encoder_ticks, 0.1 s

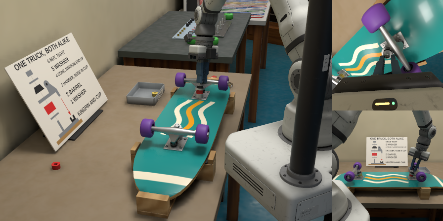R joints -2 36 102 12 54 -27, 556 52 961, -19 17 -97, 32 -92 -22, 16. Torso joints 553. Base. Camera -651 718 1489, 83 -36 -43, -41 -91 -3
2031,2453,3213,2189,2658,1744,16,553,0,0,2048

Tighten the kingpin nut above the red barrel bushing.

2028,2459,3211,2189,2655,1744,10,553,0,0,2048
